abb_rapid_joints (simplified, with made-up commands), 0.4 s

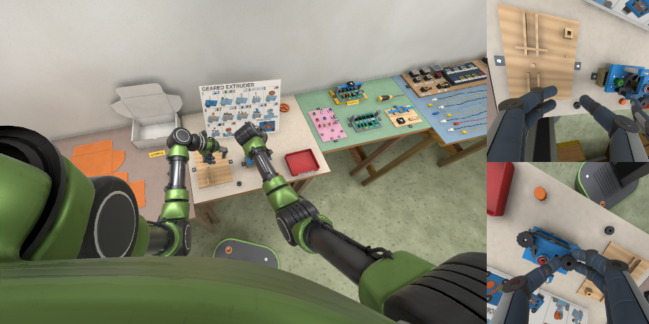R joints -37 23 68 -35 -78 -108, 553 62 130, -4 3 -100, -85 52 5, 15, tips 0 -17 145, 12 14 146, -12 16 146. L joints 18 -1 96 53 -86 99, 494 227 137, 11 -22 -97, 44 -87 24, 33, tips 0 26 146, 12 -24 146, -12 -25 146. Torso joints 829. Base. Head 13 63. Camera 95 16 964, 44 10 -89, 22 -98 0
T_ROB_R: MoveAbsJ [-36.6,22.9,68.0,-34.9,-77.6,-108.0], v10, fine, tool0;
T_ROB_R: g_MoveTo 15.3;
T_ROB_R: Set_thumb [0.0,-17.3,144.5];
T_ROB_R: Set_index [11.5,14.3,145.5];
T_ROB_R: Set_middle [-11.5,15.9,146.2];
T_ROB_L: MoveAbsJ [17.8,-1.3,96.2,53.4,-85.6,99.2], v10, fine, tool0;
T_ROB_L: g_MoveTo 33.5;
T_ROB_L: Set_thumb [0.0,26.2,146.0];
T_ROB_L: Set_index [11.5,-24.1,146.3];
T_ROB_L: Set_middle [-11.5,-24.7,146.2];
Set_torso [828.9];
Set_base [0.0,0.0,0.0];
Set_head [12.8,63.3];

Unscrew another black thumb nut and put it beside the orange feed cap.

T_ROB_R: MoveAbsJ [-36.2,34.7,48.9,-31.1,-105.1,-56.6], v200, fine, tool0;
T_ROB_R: g_MoveTo 0.2;
T_ROB_R: Set_thumb [0.0,-6.4,140.5];
T_ROB_R: Set_index [11.5,6.3,142.4];
T_ROB_R: Set_middle [-11.5,6.0,142.3];
T_ROB_L: Set_thumb [0.0,26.1,146.0];
T_ROB_L: Set_index [11.5,-23.6,146.4];
T_ROB_L: Set_middle [-11.5,-23.9,146.1];
Set_base [0.1,0.1,0.0];
